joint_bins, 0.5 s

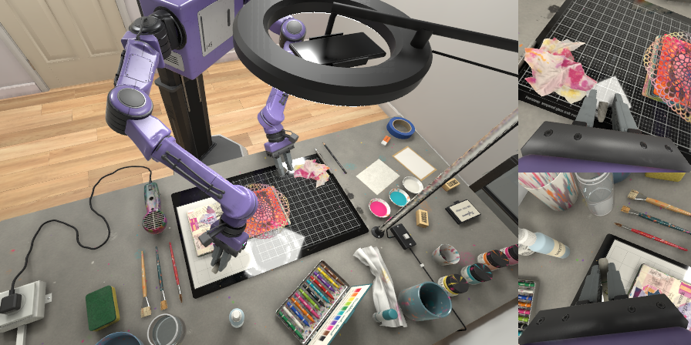R joints 92 61 62 68 42 84 86, 546 -605 81, 2 -53 -85, -100 4 -5, 15. L joints 75 -9 70 66 28 59 57, 544 -182 26, 55 -27 -79, -45 -89 0, 30. Torso joints 742. Camera 705 -737 821, -25 51 -83, 86 51 6

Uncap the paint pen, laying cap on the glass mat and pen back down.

98 105 130 83 145 112 132 0 128 128 128 128 128 128 128 83 128
